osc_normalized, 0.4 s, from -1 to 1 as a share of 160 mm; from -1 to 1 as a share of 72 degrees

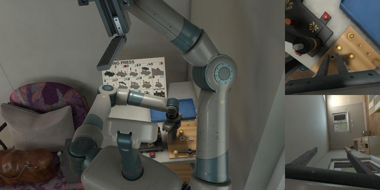R -2 -6 1904, -93 -35 9, 1 -25 -97, 128. L 596 117 891, 0 -1 -100, 99 -14 0, 28. Base. Camera -316 -307 2119, 63 41 -66, 49 -87 -7

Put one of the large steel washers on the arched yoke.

[0.000, 0.000, 0.000, 0.000, 0.000, 0.000, -1.00, -0.003, 0.008, 0.174, -0.002, 0.002, 0.050, 1.00, 0.000, 0.000, 0.000]
